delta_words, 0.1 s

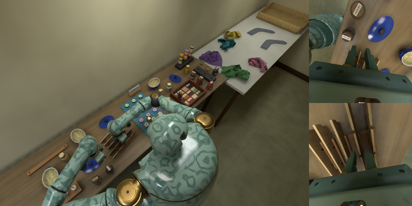R -206 1050 424, 0 100 0, 83 0 -56, 24. L -293 941 270, 0 100 -1, -83 1 56, 24. Base. Camera 1958, 2 82 58, 100 -2 0

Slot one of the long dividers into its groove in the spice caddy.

R right 0 close 24 L right 0 B500500500
